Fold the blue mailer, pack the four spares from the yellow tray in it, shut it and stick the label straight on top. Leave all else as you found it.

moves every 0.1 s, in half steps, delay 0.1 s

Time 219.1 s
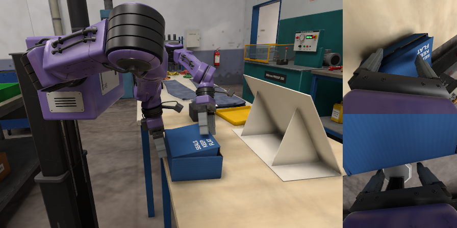C518 R491587418517598501509500400088e488496342 L533576423501590456459460418088e506509525

L523524502
L513534502500500500500
L504542499
L500550498e499532496
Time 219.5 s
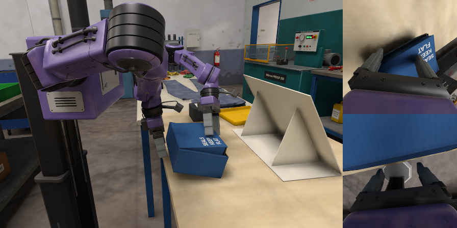C518 R491586418517598501509500400088e488495342 L537577424503590456458461418087e506510524

L498556498
L493560497
L489562496
L504502499500500500500
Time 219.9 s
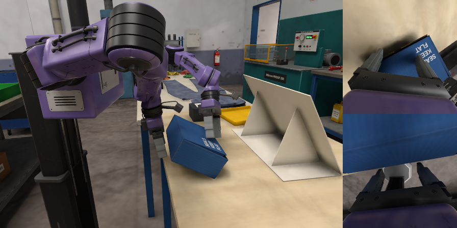C518 R491587418517599501509500400088e488495342 L538580424503590456458461418088e506512524

hold
hold
hold
L502498500
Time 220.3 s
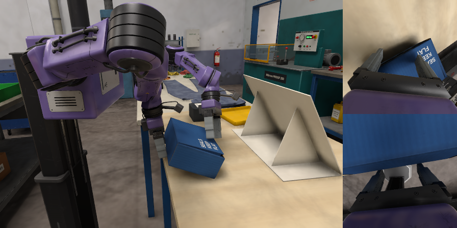C518 R492587418517599501509500400088e488495342 L538580424503590457458462418088e506512523

hold
hold
hold
hold
hold
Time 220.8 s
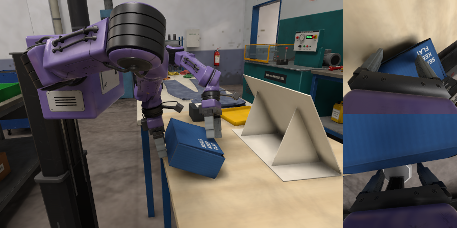C518 R492587418517599501509500400088e488495342 L538580424503590457458462418088e506512523

hold
hold
R500508500
R500518500 L500500500502498502500
R500528500500500498500 L498496502515496503500
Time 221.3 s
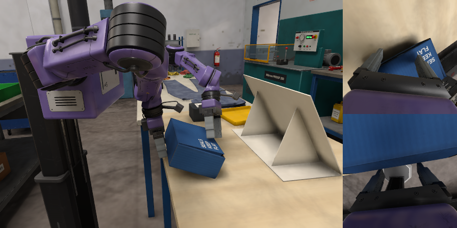C518 R492587418517599501509500400088e488496342 L538580424503590457458462418088e506512523

R498532500501500496500 L497488505530494506500
R498536500501500494500 L497482507542492508500
R498538498501500494500 L495480505549490509500
R500534498501500494500 L492478502551488510500
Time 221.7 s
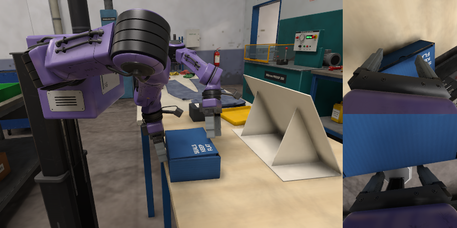C518 R491592418519598502509500400088e490499344 L538578425501596471461474412088e508505515

R502530500501500494500 L488480500549488510500e503458405
R508520500501500494500 L475484497539478512500e500470420
R511512502501500494500 L462490491527468515500
R515506501e500510498 L451496488515454515500
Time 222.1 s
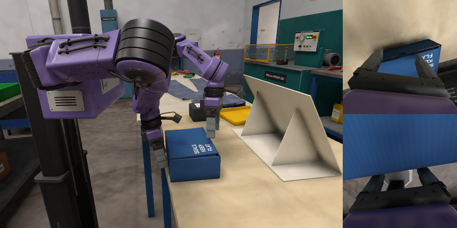C518 R492597418522597502509500400088e491501345 L535575424497600496470495405088e508499502

R515502501 L444500485509448514500
L448502486505448513500
R506500501 L455502489505452513500
L470502494502466510500
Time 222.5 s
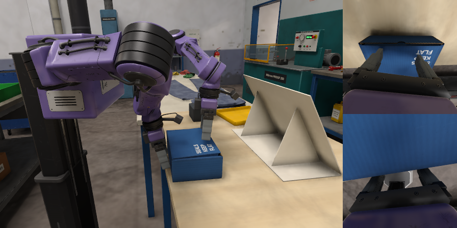C518 R494597418524597502509500400088e491502344 L527575422490599500497499400088e507496499

L485502497501480506500
hold
hold
L500500500
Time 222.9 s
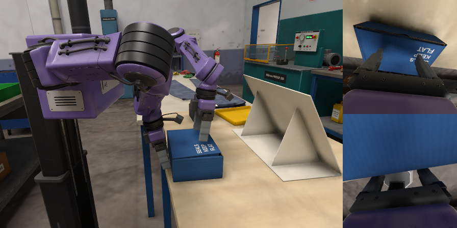C518 R494597418524597502509500400088e491502344 L524575422486599499510500400088e507495498

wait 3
L500498500
hold
hold
L502508502
L507518503
L507526503
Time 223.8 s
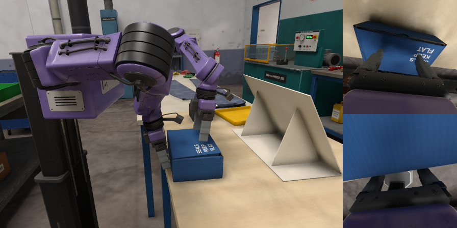C518 R494597418524597502509500400088e491502344 L525576422486599499509500400088e507495498

L504526501
L502522500
L500518500
L500518500
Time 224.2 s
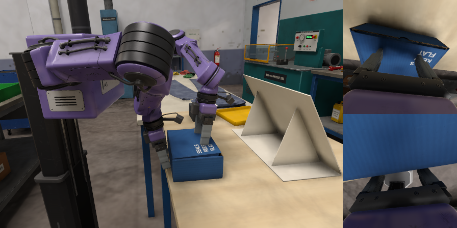C518 R494597418524597502509500400088e491502344 L525579422487599499509500400088e507497498

L500520500
hold
hold
R504500499502500491500 L500498500e501506506
R506500499502500481500 L501480506
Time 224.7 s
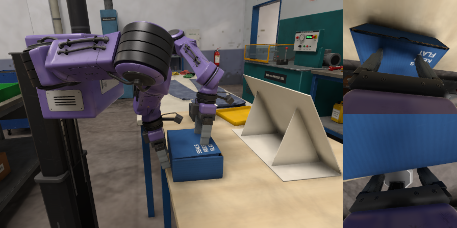C518 R494597418524597502509500400088e491502344 L525579422487599499509500400088e507497497

R504500499503500473500 L515472534501496494500
R502500500502500471500 L532472567501490485500
R500498502502500469500 L554484597502484477500
R500498502502500469500e508524511 L570496606502484477500e492480581
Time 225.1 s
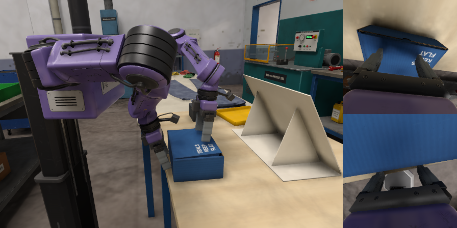C518 R495597418537593503509500400088e492504346 L528575427491600499512500401088e507493505

R502500502502500469500 L566510585501488484500
R502500500503500473500 L550522553
R502500500502500479500 L525528523
L506526507
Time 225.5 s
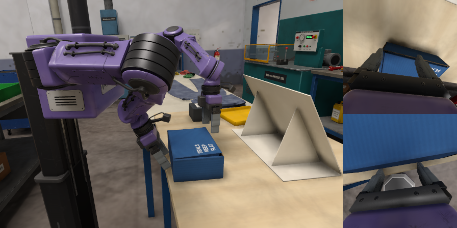C518 R495597418551586504509500400088e493508348 L538577440500600499518499402088e506493513

L490518502
L482512500
L482508500
L484508499
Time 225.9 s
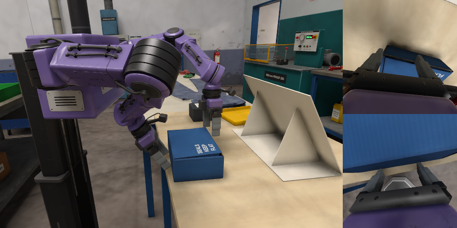C518 R495597418554584504509500400088e493509349 L537580441500600499519499402088e507494513

L487506498496500499500
L489502498490500500500
L491498498484500499500
L494496499482502500500
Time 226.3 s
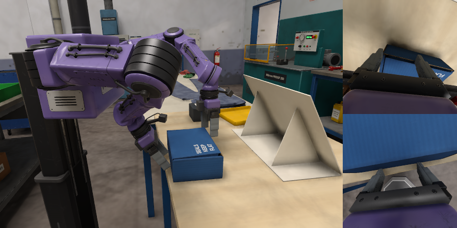C518 R494597418554584505509500400088e493509349 L536580441501600496519496402088e506494516

L494496499482502500500
L494498499484502499500
L494498499488502500500
hold
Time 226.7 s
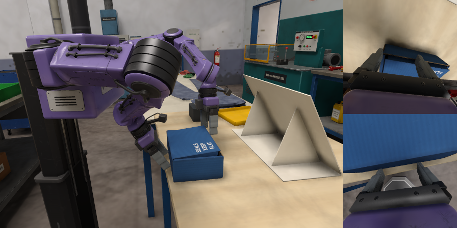C518 R494597418554584505509500400088e493509349 L536579441502599487519487403088e505495521

hold
hold
hold
L512498498504502501500e504506489
L529496494510504500500e509510472
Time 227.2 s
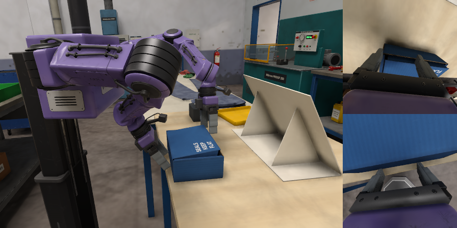C518 R494597418554584505509500400088e493509349 L536579441502599486519485403088e505495521

L539504470520508496500e515510432
L537516441522512489500
L525536413522512487500
L515546401518510488500
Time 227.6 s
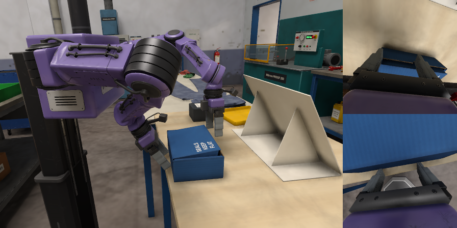C518 R495597418554584504509500400088e493509349 L541581434505600496513495401088e508497508

L502544418513506491500
L493532444505504493500
L488506472502502489500
L485486489500502482500
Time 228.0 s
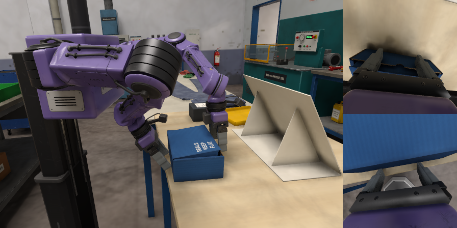C518 R495597418554584504509500400088e493509349 L541587423509600501510501401088e508500495

L485466495501500473500e494456499
L481454498503500467500e490444502
L479446496505498462500e484434493
L475442497504500460500
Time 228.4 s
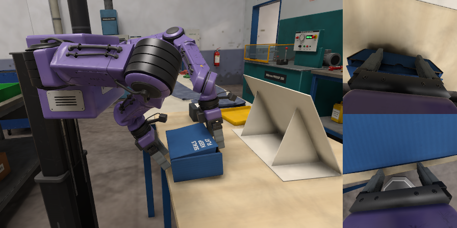C518 R494597418554584505509500400089e493509349 L539580423525597503510500400088e506492495

L473442497504500458500
L469442496503500456500
L467448497504498458500
L467454497504498460500
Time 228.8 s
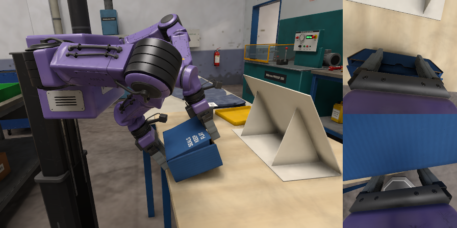C518 R495597418554584504509500400088e493509349 L534571422547588504509500400088e501480491

L469462498505498466500e468452462
L473468497504500471500
L484480499502500481500
L490490500
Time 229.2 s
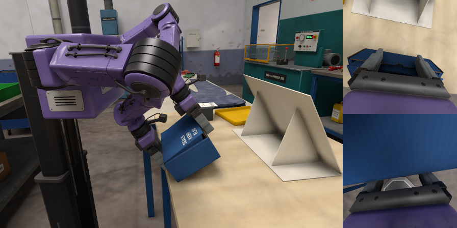C518 R495597418554584504509500400088e493509349 L530566422562579506510500400088e497473486

hold
hold
hold
L506508501500498508500
L515516501499498516500
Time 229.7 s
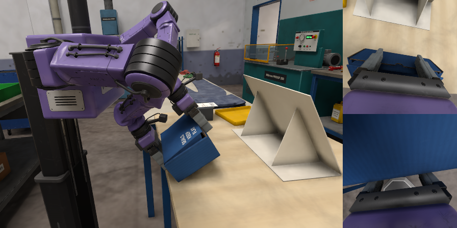C518 R495597418554584504509499400088e493509349 L530565422563578506509500400088e496472485

L525530501497498527500
L531540504495500536500
L533550503494500542500
L532554506495500544500e537570540
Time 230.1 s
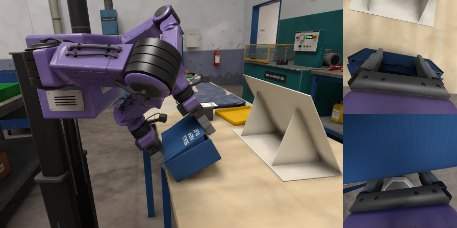C518 R495597418554584504509500400088e493509349 L533570422551586506510501401088e501479490

L529558504495500544500e533576532
L525558503495500544500e529580525
L521556502494500540500e524576516
L517552503495500536500
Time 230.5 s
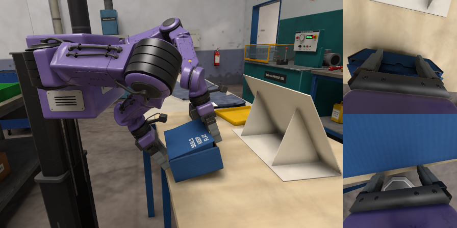C518 R495597418554584504509500400088e493509349 L538579422528596503510501400088e506491494

L513544502496500529500
L509534502497500525500
L510512500497500517500
L513488502498500511500
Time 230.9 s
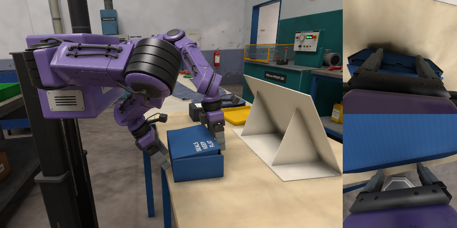C518 R495597418554584505509500400088e493509349 L540586423512599502510500400088e507499494

L510450500498500511500
L500424500498498513500
L471420498499498516500e495466515
L437436492498500519500e495468517
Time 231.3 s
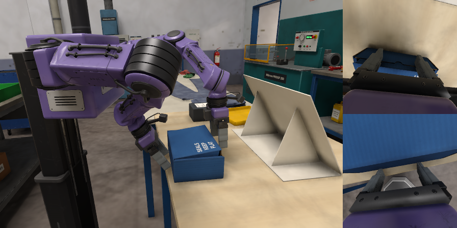C518 R495597418554584504509500400088e493509349 L542579423505600500510500401088e507495496

L413470491498500519500e497480517
L406496490498500519500e499490515
L425518493
L452528495
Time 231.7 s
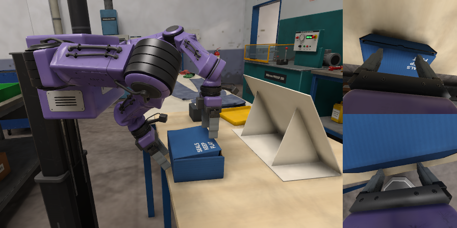C518 R495597418554584504509500400088e493509349 L529573422496600499510500401088e507493498

L477532498
L490530500
L496528501
L498526500
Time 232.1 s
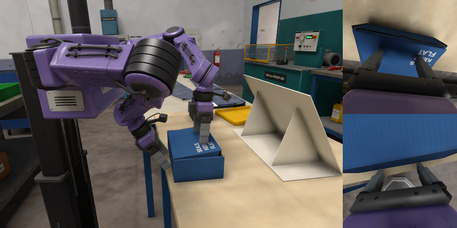C518 R495597418554584504509500400088e493509349 L525578421494600499510500401088e507495498

L498522498
L500516498
L500510500
hold
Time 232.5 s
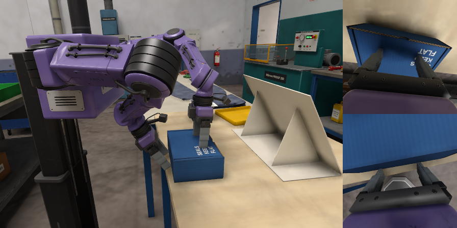C518 R495597418554584504509500400088e493509349 L524581421493600499510500401088e507496497

hold
R495486497498500521460 L510450508500500502460
R491468496497500544460e479440466 L515404524500496502460e492454532
R489442496494500562460e469414455 L516394568500480508460e489444576
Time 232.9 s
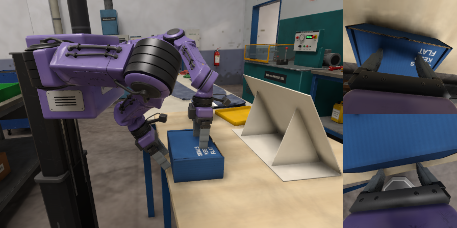C518 R494597418551586504509499400056e492505347 L525579422493600500510500401073e507493498

R488424500494502571461e463414458 L503428618501460516472e486456615
R489408504498510572500 L495470658500446522500e478472645
R489398508499526567500 L491492679501440526500e468484655
R487396507503552555500 L490504684503438526500e458494653
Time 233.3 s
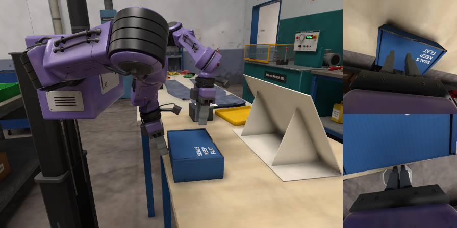C518 R493585417516599500506499400009e487493341 L526567439486599497530502405030e504487518

R484402503500574541500 L490506684506438527500
R483420497499592525500 L488506682508438529500
R483440495496602513500 L488504682510440529500
R483462495495608503500e475442507 L488506682510440531500e428510610
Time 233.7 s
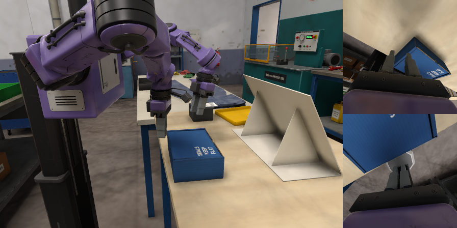C518 R491571417495600500468498405009e483482340 L525568468474596493559510420030e495487540

R483478495493608497500e478446511 L488506682512442530500e426516601
R485490497495606495500e480452512 L488506684514442530500e428520588
R489496496496600493500e481454516 L488506684518444531500e433516573
R493498495498582490500e484462513 L488506684521444533500e440514559
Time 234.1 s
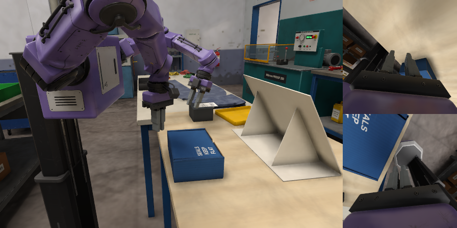C518 R488567417496600500421497439009e479474342 L524568496462592488578525443030e484490556

R495500495498562492500 L488506682521446533500e450514545
R497500496499536494500 L490504684521446533500e458512535
R498500500500518498500 L490506684523446534500e470514524
L491504686525448534500e490508510
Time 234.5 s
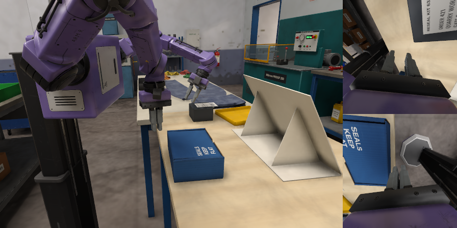C518 R487567416500600500405500469009e477470344 L522569525451586484585543472030e476492562

L489506686528450535500e506510499
L490504684529450535500e524512487
L489502680529452535500e540522478
L492502655527460531500
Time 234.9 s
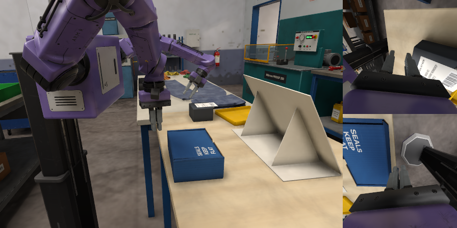C518 R487567416500600500405500470009e477470344 L521570553441578480579561502030e478494561

L492502624521470524500
L497500578515482515500
hold
R500500498 L499498515
